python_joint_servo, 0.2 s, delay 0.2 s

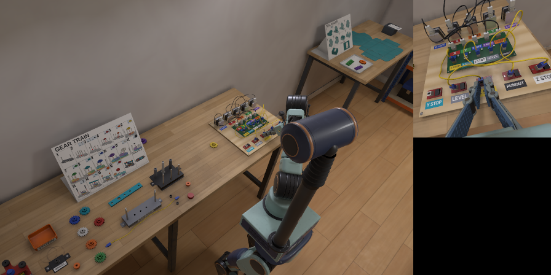R joints 47 58 -19 89 80 47 -123, 467 -464 48, 59 4 -81, 5 -100 -1, 11. Torso joints 395. Base. Camera -278 822 1384, 49 -51 -71, -64 -76 9
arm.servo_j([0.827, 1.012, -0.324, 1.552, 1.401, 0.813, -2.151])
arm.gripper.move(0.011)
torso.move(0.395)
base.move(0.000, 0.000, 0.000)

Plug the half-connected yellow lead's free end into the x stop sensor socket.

arm.servo_j([0.829, 1.010, -0.322, 1.553, 1.402, 0.815, -2.152])
arm.gripper.move(0.021)
